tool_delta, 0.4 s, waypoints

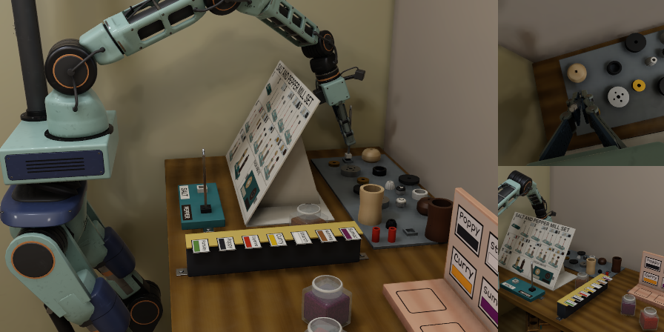R 274 519 1549, 35 94 4, 14 -1 -99, 4. Base. Camera 599, 0 36 93, 100 1 0

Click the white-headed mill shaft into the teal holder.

R535510344506500482496
